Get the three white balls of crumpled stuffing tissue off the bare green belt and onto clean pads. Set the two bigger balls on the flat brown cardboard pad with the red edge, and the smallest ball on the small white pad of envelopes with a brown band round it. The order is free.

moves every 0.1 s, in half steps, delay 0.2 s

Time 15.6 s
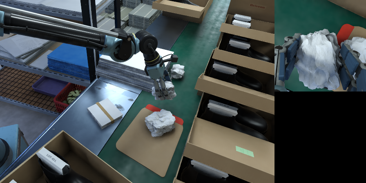C543 R534660416544589493479503402073

R447500404495494488500
R447500404496496489500
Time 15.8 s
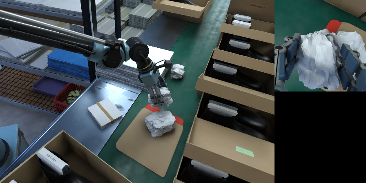C543 R529661407549587493482502402073

R447500404497496487500
R449500405497494487500
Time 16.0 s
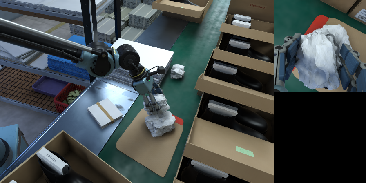C543 R525661399552585493483502401073

R449500405496494487500
R449504405496494487500
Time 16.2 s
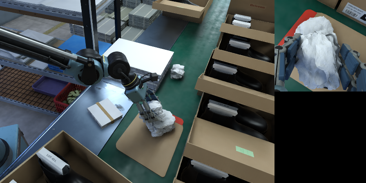C543 R520661389556582493485502401073

R453518411496494485500
R460536424496494485500
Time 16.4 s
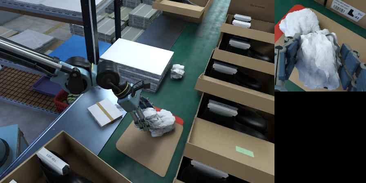C543 R513662377561579494489501401073

R476552454496496489500
R490558484497498492500
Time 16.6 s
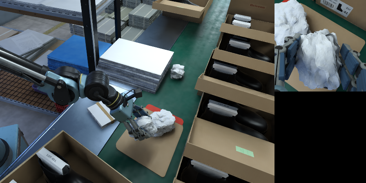C543 R510664370565576495491501400073

R498550499
R497534501498500499539
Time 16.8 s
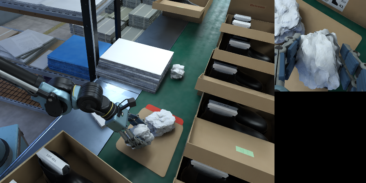C543 R508670366568573495492501400073

R498514499
R498504499
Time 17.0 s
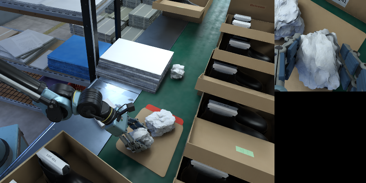C543 R508676366569572495492500400075

hold
hold
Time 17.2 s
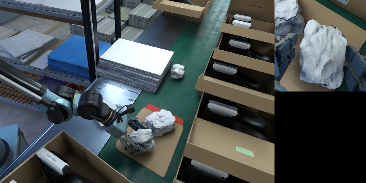C543 R508677366569572495492500400110

hold
hold
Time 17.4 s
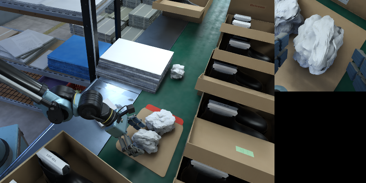C543 R508677366569572495492500400112

hold
hold
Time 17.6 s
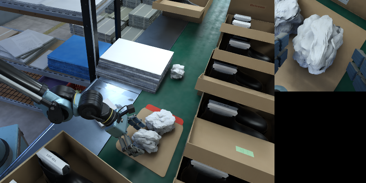C543 R508677366569572495492500400112

R487476500
R475452501502500501500
R460426504501502503500
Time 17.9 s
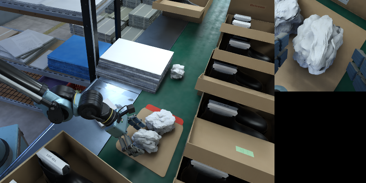C543 R508677366569572495492500400112

R460416513501502503500
R475418541502504505500
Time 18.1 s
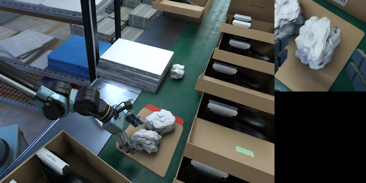C543 R504669367568573495492500400112

R501436570503506508500
R527464589504508511500
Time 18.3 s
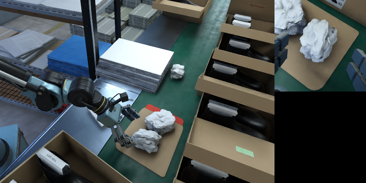C543 R500662369567574494491500400112

R543486598504508511500
R553500600504506511500
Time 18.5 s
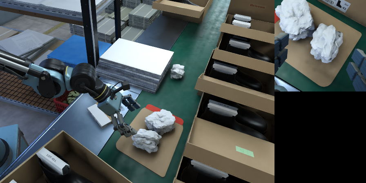C543 R502656377564577493488501401112

R555502601504506511503
R554502598504506511500
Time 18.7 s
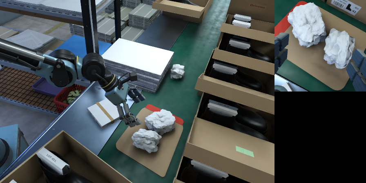C543 R507656387560579492485501401112

R553502600504506511500
R553502600505508512500
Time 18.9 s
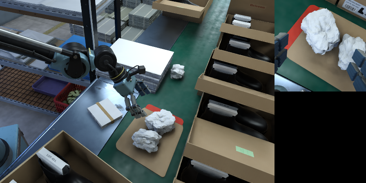C543 R512656398557582491482501402115

R553502600505508512500
R552500598504506511500
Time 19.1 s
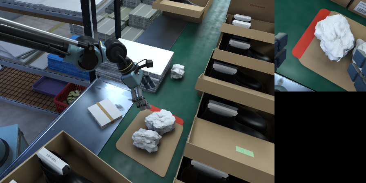C543 R519657411552585490479502402115

R552502598504506511500
R552502598504506511500
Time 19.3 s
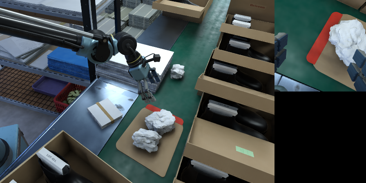C543 R525657421548587489476502403115

R553502600505506512500
R551502599505506512500
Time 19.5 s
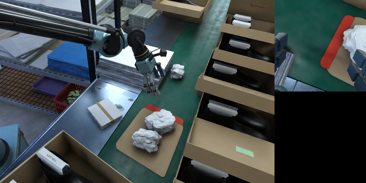C543 R529658429545589489474501404115

R551502599504508511500
R552500598504508509503
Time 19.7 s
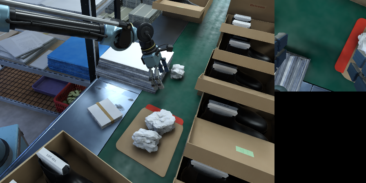C543 R536658442540591489471502404115

R554502598504506509500
R554502598504506511500
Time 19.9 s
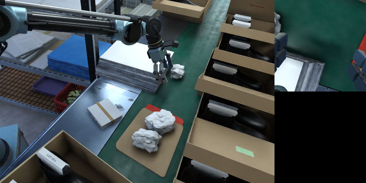C543 R540659450537592489468501405115

R551502599504506511500
R548502591504506509500
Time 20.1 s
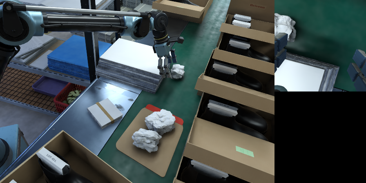C543 R547659463531594489465501406115

R544502582505506507504
R533500564504504506500
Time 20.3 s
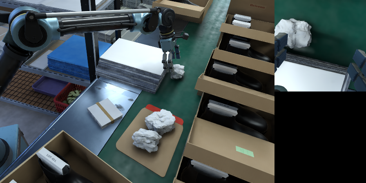C543 R551659470528595489463500407115

R523498543503502504500
R511498519
